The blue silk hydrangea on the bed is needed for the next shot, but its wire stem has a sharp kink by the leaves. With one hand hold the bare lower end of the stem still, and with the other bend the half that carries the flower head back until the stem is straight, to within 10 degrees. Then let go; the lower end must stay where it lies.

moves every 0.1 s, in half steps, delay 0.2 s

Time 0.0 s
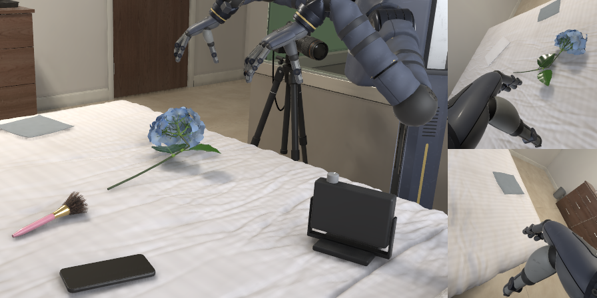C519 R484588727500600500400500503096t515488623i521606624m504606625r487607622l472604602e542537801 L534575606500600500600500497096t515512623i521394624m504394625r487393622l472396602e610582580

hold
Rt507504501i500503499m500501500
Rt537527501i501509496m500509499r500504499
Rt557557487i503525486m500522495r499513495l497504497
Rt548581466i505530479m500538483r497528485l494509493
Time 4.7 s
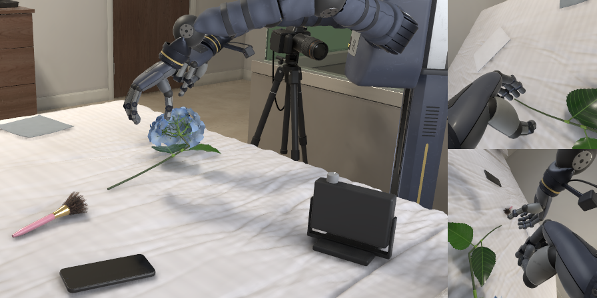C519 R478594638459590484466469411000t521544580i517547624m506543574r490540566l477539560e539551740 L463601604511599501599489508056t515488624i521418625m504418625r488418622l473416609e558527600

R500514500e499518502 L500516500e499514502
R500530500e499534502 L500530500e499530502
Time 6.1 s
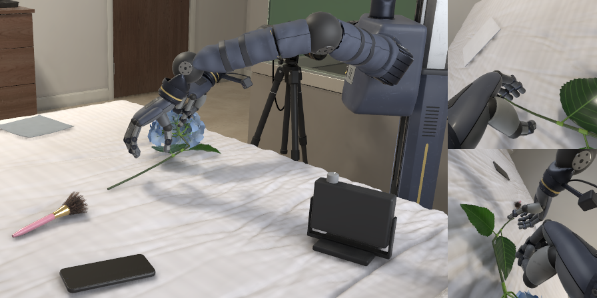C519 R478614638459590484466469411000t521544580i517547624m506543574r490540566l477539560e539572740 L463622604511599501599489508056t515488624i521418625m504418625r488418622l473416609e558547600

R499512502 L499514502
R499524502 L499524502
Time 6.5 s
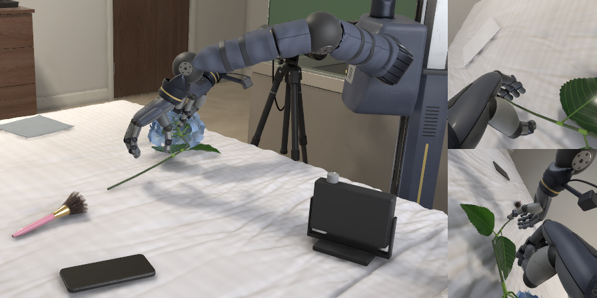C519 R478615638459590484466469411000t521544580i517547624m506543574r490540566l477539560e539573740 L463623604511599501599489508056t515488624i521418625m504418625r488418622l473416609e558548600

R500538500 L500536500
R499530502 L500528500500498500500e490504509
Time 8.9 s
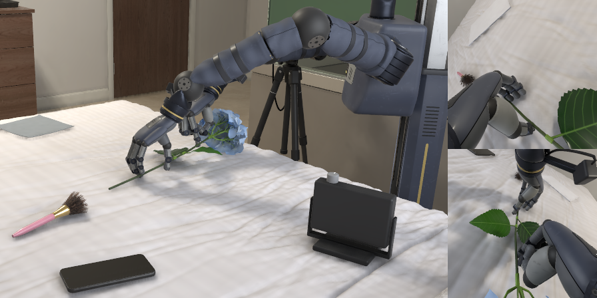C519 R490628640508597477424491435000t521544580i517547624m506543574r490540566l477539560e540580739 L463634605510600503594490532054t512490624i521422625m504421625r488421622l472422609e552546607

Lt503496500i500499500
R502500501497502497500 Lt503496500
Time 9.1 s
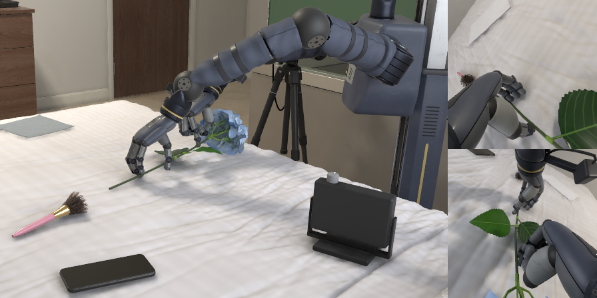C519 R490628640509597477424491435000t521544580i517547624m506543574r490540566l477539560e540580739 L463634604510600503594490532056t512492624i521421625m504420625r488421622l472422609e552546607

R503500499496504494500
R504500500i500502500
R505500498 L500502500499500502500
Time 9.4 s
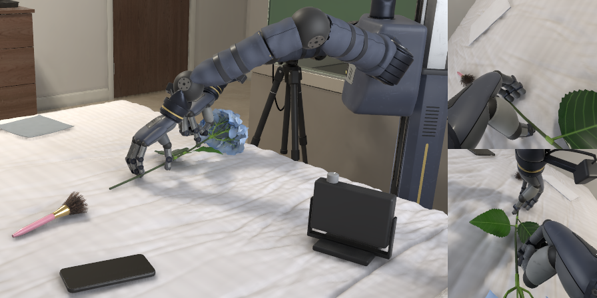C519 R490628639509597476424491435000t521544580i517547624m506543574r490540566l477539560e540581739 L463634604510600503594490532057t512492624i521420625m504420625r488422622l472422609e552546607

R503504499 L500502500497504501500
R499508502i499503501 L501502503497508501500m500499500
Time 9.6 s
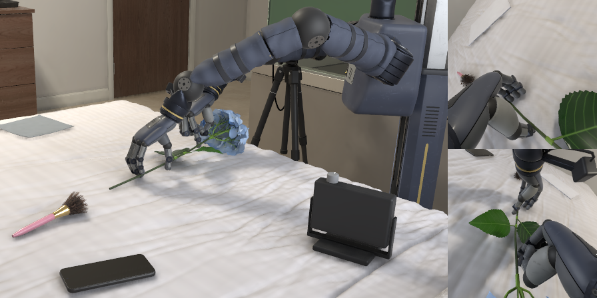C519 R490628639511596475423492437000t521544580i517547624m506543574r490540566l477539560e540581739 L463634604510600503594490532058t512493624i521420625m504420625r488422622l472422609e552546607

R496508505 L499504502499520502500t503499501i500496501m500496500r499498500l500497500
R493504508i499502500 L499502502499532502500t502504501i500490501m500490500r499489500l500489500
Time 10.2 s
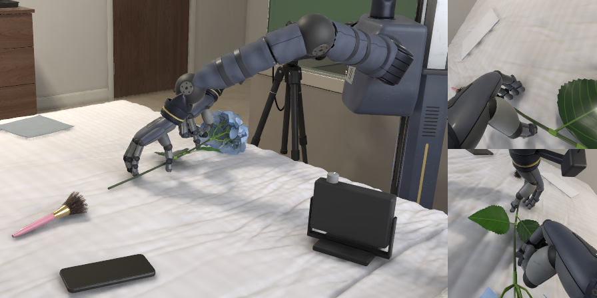C519 R489630640511596475423492436000t521544580i517547624m506543574r490540566l477539560e539581740 L463634604508600499599492513070t515496625i521411626m504410625r487413622l472411609e555549602

R501420513 L510422502
R502402522 L514406501i500501500
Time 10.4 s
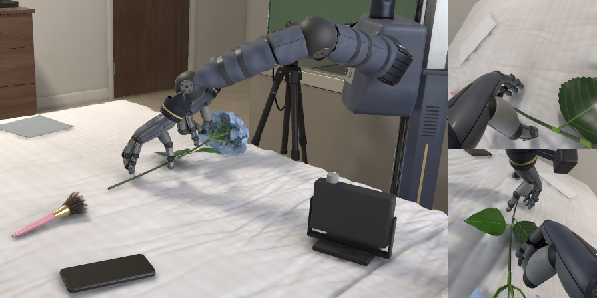C519 R489627641511596475423492437000t521544580i517548624m506543574r490540566l477539560e539580741 L463632604508600499599492509079t515500624i521406625m504406625r487406621l473407608e556549601

R503398537e487436540 L526400499
R502404550e488438553 L537404499
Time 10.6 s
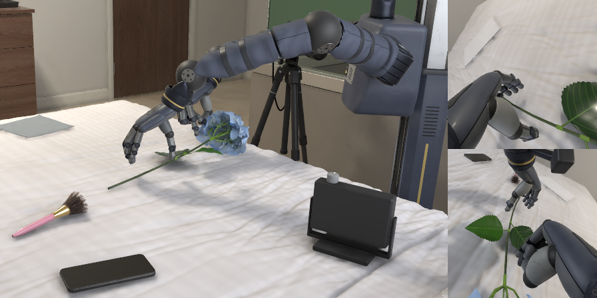C519 R489619642510596475423492436000t521544580i517548625m506543574r490540566l477539560e538576742 L464624604508600499599492509080t515501624i521405625m504406625r487405621l473407608e559545600

R502420556e490452558 L543418500
R503440553e493464551 L543438500
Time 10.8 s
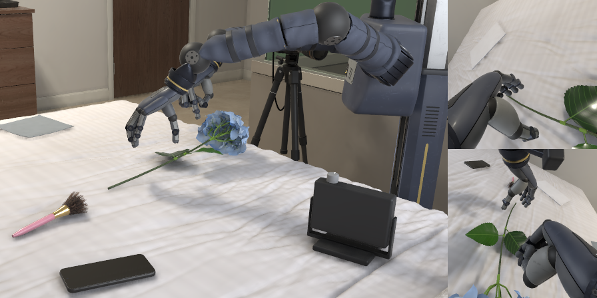C519 R489608646510596475423492437000t521544580i517548625m506543574r490540566l477539560e537569746 L466613604508600499599492509080t515501624i521406625m504406625r487405621l473407608e563540598

R502470533 L528466500
R499490513
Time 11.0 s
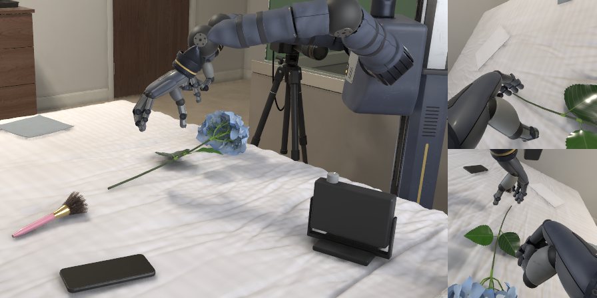C519 R489598652510596475423491437000t521544580i517548625m506543574r490540566l477539560e536563753 L471604604507600499599493509080t515501624i521406625m504406625r487405621l473407608e569536596

hold
hold
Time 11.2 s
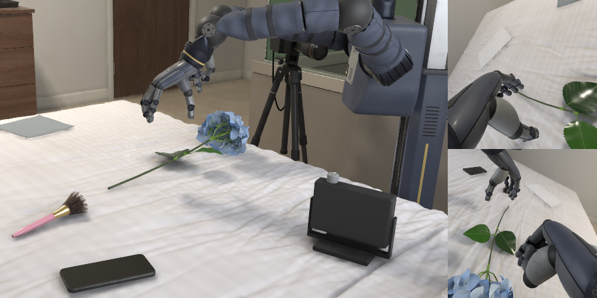C519 R489595656510596475423491437000t521544580i517548625m506543574r490540566l477539560e535561757 L474600604507600499599493509080t515501624i521406625m504406625r487405621l473407608e573535595

hold
hold
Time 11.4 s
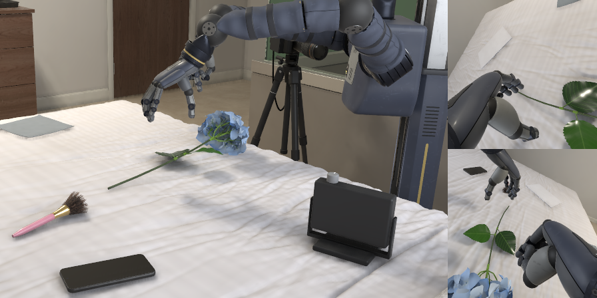C519 R489594656510596475423492437000t521544580i517548625m506543574r490540566l477539560e535561757 L474600604508600499599492509080t515501624i521406625m504406625r487405621l473407608e573534595

hold
hold
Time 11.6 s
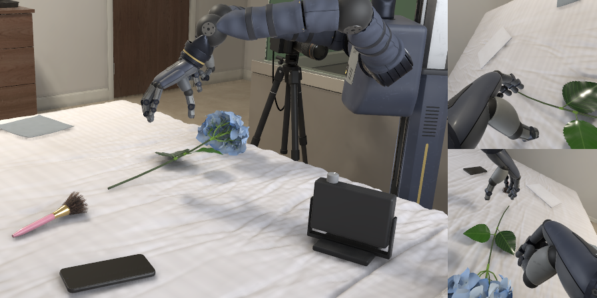C519 R489594656511596475423492436000t521544580i517548625m506543574r490540566l477539560e535561757 L474600604508600499599492509080t515501624i521406625m504406625r487405621l473407608e573534595

hold
hold
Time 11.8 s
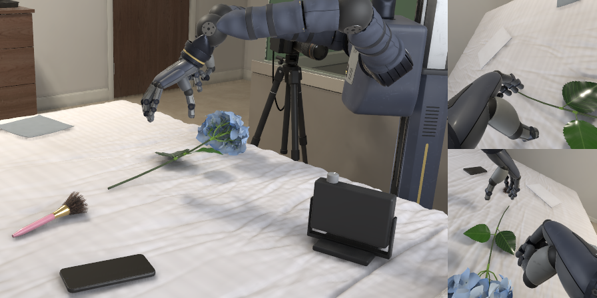C519 R489595656511596475423492436000t521544580i517548625m506543574r490540566l477539560e535561757 L474600604508600499599492509080t515501624i521406625m504406625r487405621l473407608e573534595

hold
hold
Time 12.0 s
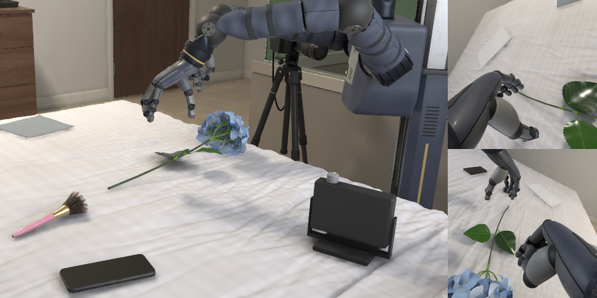C519 R489595656511596475423492436000t521544580i517548625m506543574r490540566l477539560e535561757 L474600604508600499599492509080t515501624i521406625m504406625r487405621l473407608e573534595

hold
hold
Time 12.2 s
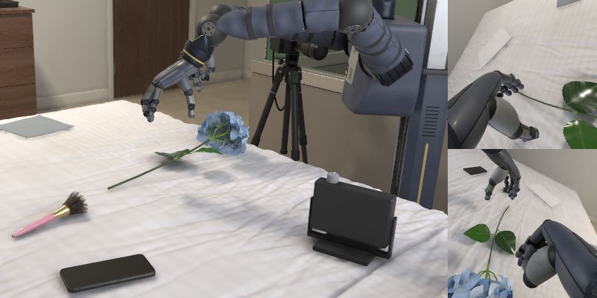C519 R489595656511596475423492437000t521544580i517548625m506543574r490540566l477539560e535561757 L474600604508600499599492509080t515501624i521406625m504406625r487405621l473407608e572534595

hold
hold
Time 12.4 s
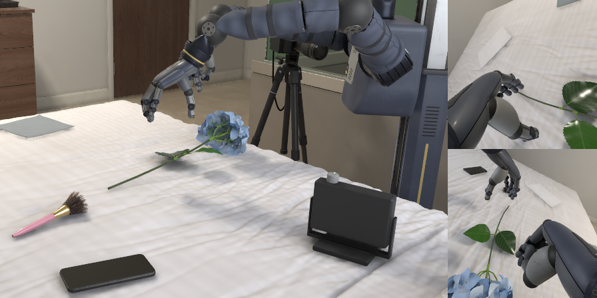C519 R489595656511596475423492437000t521544580i517548625m506543574r490540566l477539560e535561757 L474600604508600499599492509080t515501624i521406625m504406625r487405621l473407608e572534595

done
